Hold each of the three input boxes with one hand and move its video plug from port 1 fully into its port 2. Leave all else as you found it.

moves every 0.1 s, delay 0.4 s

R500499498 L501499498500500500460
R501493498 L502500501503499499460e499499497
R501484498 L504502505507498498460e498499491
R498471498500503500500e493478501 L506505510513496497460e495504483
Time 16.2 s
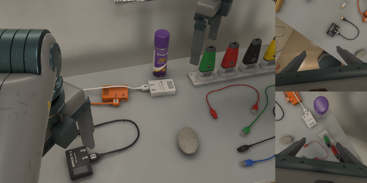C546 R551632418500600500551500586128e629598415 L469622314500600500551500586128e477581233

R494461497500507500500e489466501 L509508514518495496460e494515477
R479456494500513500500 L512509520523493494483
R461463490500517500500e464452493 L514512524528492492500
R442475486500520500500e451450488 L515513528531491491500e497555467
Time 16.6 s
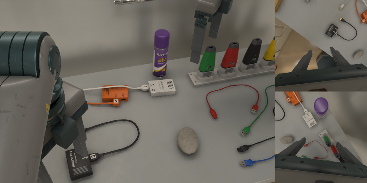C546 R551629418500600500551500586128e629597415 L470622315501600504550496586063e477580232

R432487485501522500500e445446482 L514513529533491491500
R429496484501522500500e442458477 L515511529533490491500
R429502484501523501500e436472473 L515509528534490491500
R430509485501523501500e434487469 L515508527534490491500
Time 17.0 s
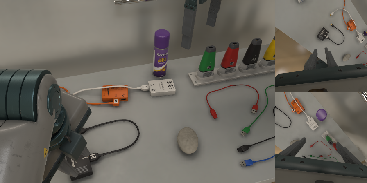C546 R542616416500600499564501577128e622585415 L474626323506595531542469585032e475587223

R431519485501523501500 L515508526534491491500
R437533486501522501500 L514508526533491491500
R444545487501522501500 L513507526533490492500
R455554490501521501500 L513507525532490492500
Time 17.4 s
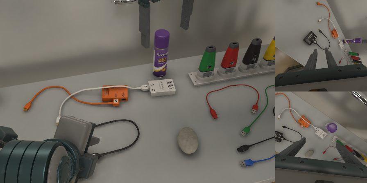C546 R518615411501600499582500557128e603569407 L478630333509575566528435571032e476607211

R464557492501520502500 L514506523531491492500
R474555494501518502500 L512505519529492493500
R480550495501516501500 L510504516525493494500
R485541495500513501500 L508504513521494495500
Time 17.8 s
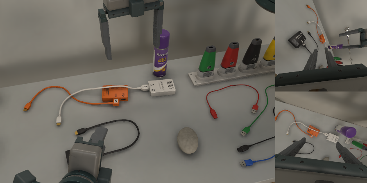C546 R497626406501600499594499533128e582571396 L483633342506544590514411543032e482629202

R488533496500510501500 L506503510517495496500
R493522497500507501500 L504502506511496497500
hold
R500503499 L502499501
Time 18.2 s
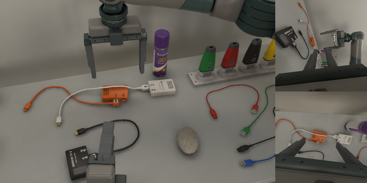C546 R487644405500600500599500512128e572581390 L486635349500513599503401513032e495650201

hold
hold
hold
hold
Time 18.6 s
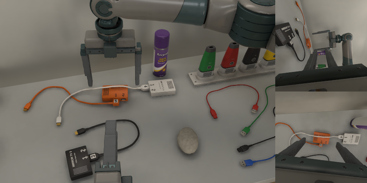C546 R484651404500600500600500504128e568586387 L487636351496500600500400500032e503660204

hold
R502498498 L502498499
R503497498
L502498499501500500500
R502498498
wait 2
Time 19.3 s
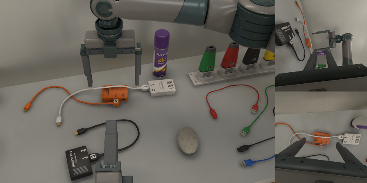C546 R484652404500600500600500504128e568586387 L487636351496500600500400500032e504661204

R501508499501500500472 L501499500
R501518498501501500500
R501529498
R501532498
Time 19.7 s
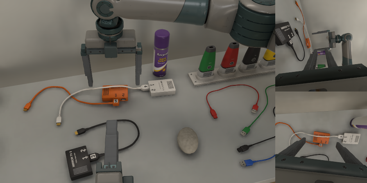C546 R485651404500600500600500504128e569586387 L488636351496500600500400500032e504661204

R501528499
R502521499500500500500
R502511499
hold
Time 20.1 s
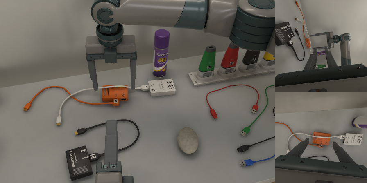C546 R484656403500600500600500504100e569589387 L487636351496500600500400500032e504661204

R501500499
hold
R501499499
R501499499500500500460
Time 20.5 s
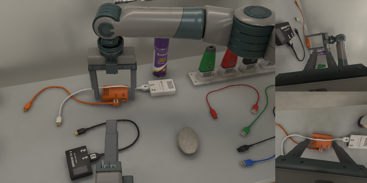C546 R485665403500600500600500504100e569594387 L487636352496500600500400500032e504661204

R501499499500500500460
R501499499500500500460
R501499499500500500490
R501498498500500500490
R502496493500500500490
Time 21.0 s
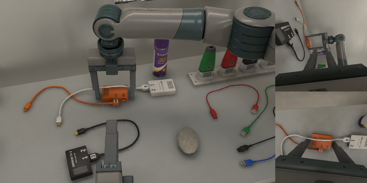C546 R484665403500600500600500504080e569594387 L487636351496500600500400500032e504661204

R502493485
R502491474e502494502
R502489466e500495501 L502498500
R502478465e501488501 L501499506
R502465470 L501499515
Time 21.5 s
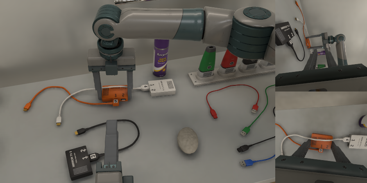C546 R484665403500600500600500504080e569594387 L487636352496500600500400500032e504661204

R502454481 L500500527
R502450491 L500499534
R501454497 L500499536499500501500
R501461498 L500499533
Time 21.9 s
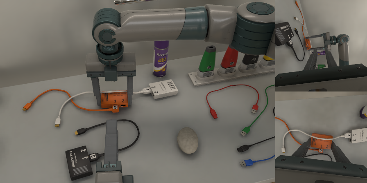C546 R485662393500600501600500504080e570592389 L487636352496500600500400500032e504661204

R501469498 L500499527
R502477498500499500500 L500499520
R501485499 L500499511
hold
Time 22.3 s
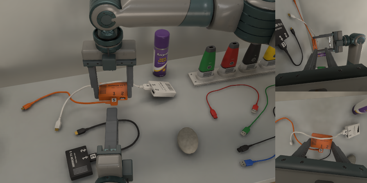C546 R485646388500600500600500504080e571584389 L487636362496500600500400500032e503661215

L501499500
hold
hold
hold
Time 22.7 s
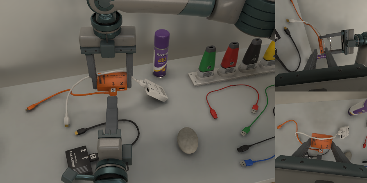C546 R485638388500600500600500504080e570580388 L487636371496500600500400500032e503659222

hold
hold
L501498498
hold
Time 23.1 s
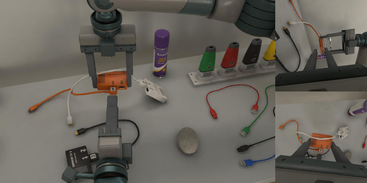C546 R485637388500600500600500504080e570579388 L487636371496500600500400500032e503659223

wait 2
L501499508
L500499516
L500498525
L500498527
L501498525
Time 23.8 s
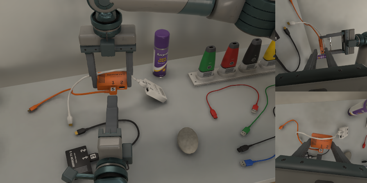C546 R485638388500600500600500504080e570579388 L487636371496500600500400500032e503659223

L501498518500499499500
L501498510
hold
hold
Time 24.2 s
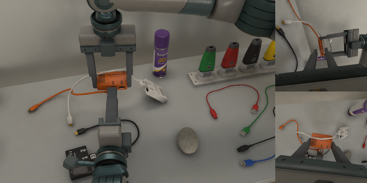C546 R485638388500600500600500504080e570579388 L486636379496500600501400500032e503657229

hold
L501499499500500501468
hold
hold
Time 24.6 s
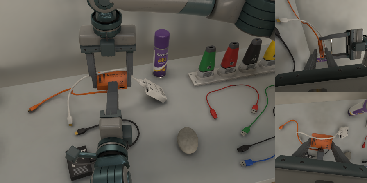C546 R485638388500600500600500504080e570579388 L486636383495500600499400500032e504656234

hold
hold
hold
L501499497
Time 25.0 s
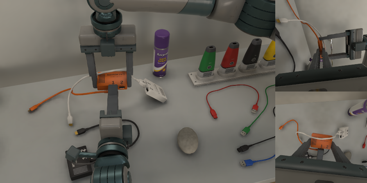C546 R485638388500600500600500504080e570579388 L486636383495500600500400500009e504656234

L501499495
L501499491
L501499488
L502499486
L503499485
L506499487
L509498493
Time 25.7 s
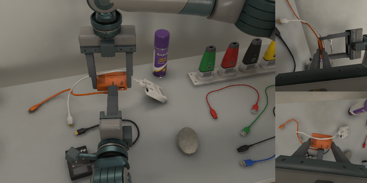C546 R485638387500600499600500505080e570579388 L486636382495500600500400500009e504657234

L512498497
L514498501
L513499503
L511498505501500500500
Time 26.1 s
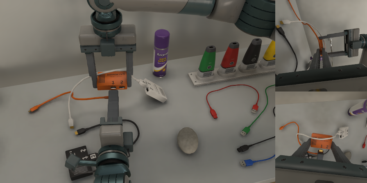C546 R485637388500600500600500504080e570579388 L487636378495501600500400501009e504658230

L506498506
L503499505
L501499503
hold
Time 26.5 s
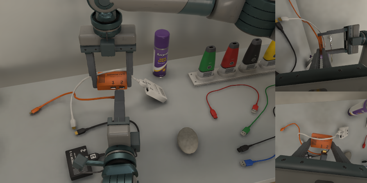C546 R485638388500600500600500504080e570579388 L491636378495500600500400500009e508661231

hold
hold
hold
L501498500
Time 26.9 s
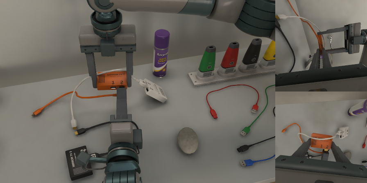C546 R485638388500600500600500504080e570579388 L492636380495500600500400500009e509662233

L501498502
L501498503
L501498503
L501498503
L501498505
L501499508500500500500
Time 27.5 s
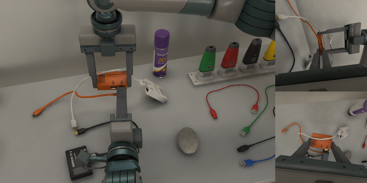C546 R485638388500600500600500504080e570579388 L492636381495500600500400500009e509662233

L501499511
L500499512
L500498512
L500498511
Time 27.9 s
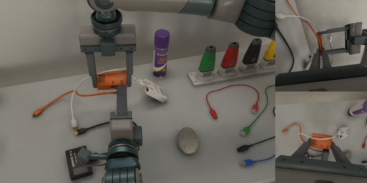C546 R485637389500600500600500504080e570579388 L492636382495500600500400500009e509661235

hold
L501498504
L501498500
L501499496
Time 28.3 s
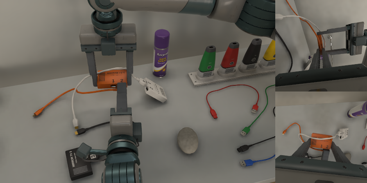C546 R485638390499600502600500505080e570579388 L492636385496500600500400500009e508660237

L501499493
L501499493
L501499493
hold
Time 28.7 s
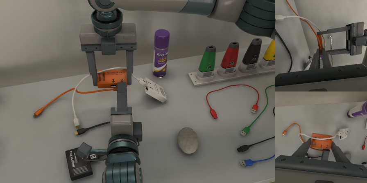C546 R485637390500600501600500505080e571579388 L492636385495500600500400500009e509660237

hold
hold
hold
hold
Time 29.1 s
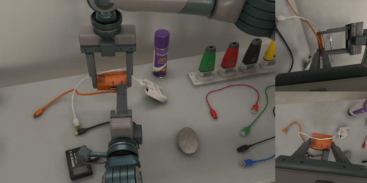C546 R485638388500600500600500504080e570579388 L492636383495500600500400500009e509661236

L501499497500500500523
hold
hold
hold
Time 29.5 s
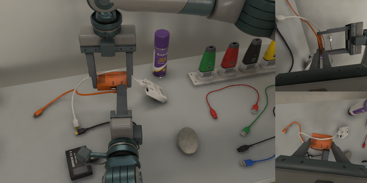C546 R485638388500600500600500504080e570579388 L492636383495500600500400500009e509661235

hold
L501498492
L502498482
R501502503 L502498469
R501507508 L502499461
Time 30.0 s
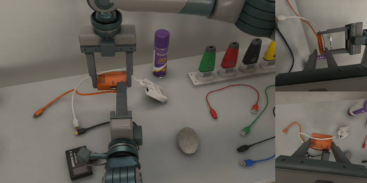C546 R485638388500600500600500504080e570579388 L492636382495500600500400500032e509661235

R501514515 L502499461
R501521520 L502499467
R501527521501501500500 L502499477
R501531519e497514497
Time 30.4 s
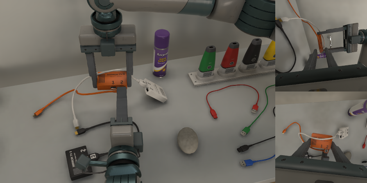C546 R485638389500600500600500504080e570579388 L492635376495500600500400500032e509663231

R501534513 L502499495
R501534509
R501534505
R501532503
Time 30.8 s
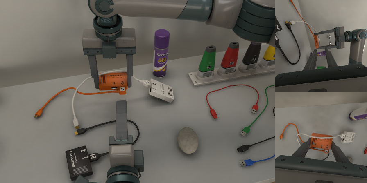C546 R485646396500600500600500504080e570583388 L492636365495500600500400500032e509665220

R501527502
R501520500
R501512500
R501505499
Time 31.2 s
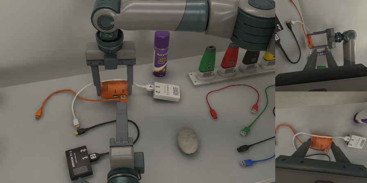C546 R485658399500600500600500503080e570589388 L493636365495500600500400500032e509665219

hold
hold
R501499499500500500518
R501497499
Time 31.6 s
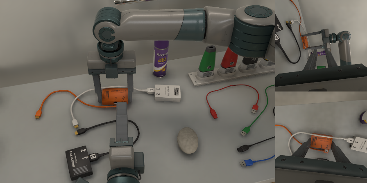C546 R485665400500600500600500504080e570594388 L493636365495500600500400500032e509665219

R501490499
R501480499
R501470499500495500500
R503465499500488500500
R507464499500479500500e503480504
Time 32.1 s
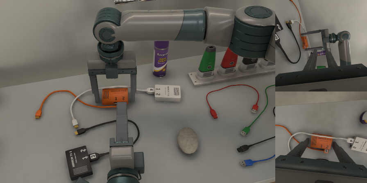C546 R485666400500600500600500504098e570594387 L493636365495500600500400500032e509665219

R513465499500472500500
R523472500500468500500
R531480501500467500500
R538489501500467499500
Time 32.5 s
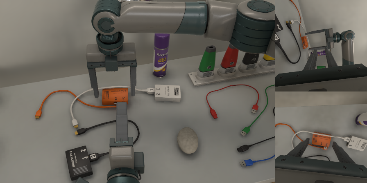C546 R485658400500600500600500509098e570590388 L493636365495500600500400500032e509665219

R540495501500467499500
R540498501499466499500e536501522
R540500501499466499500e535501520 L501499500e498498501
R540500501499466499500e535501519 L507499503500501500500e499499504
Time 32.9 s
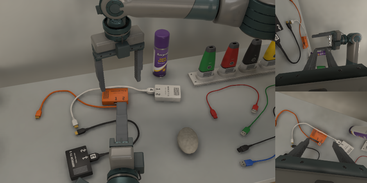C546 R491648400500600501590500543098e577584394 L493636365495500600500400500032e509665219

R540503500500467499500e534504517 L514500507500502500500e500502508
R538503501500469500500e533504515 L523499512500504500500e502500513
R535505501499471500500 L529501516500505500500
R530506501499474499500 L532501518500506500500
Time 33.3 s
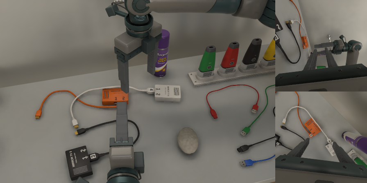C546 R504646401500600501566500575098e590584403 L493635365495500600500400500032e509664219

R525508500499477499500 L531501518500505500500
R520508500500482499500 L526501515500505500500
R515507499500486500500 L522501511
R509503499500492500500 L513500506
